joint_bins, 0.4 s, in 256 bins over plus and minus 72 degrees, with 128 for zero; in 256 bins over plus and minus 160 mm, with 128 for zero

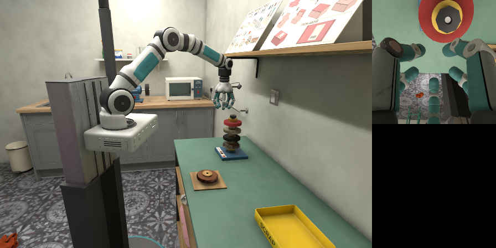R joints -48 39 71 0 69 172, 499 481 1139, 1 0 -100, -56 -83 -1, 52, tips 0 -34 147, 32 -11 146, 20 27 147, -20 27 147, -32 -11 146. Torso joints 784. Base. Camera 493 -767 1413, -17 94 -30, 98 18 0

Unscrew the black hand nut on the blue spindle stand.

129 131 125 128 129 127 83 128 128 128 128 128 128 128 128 128 128 128 128 128 128 128 128 128 128 128
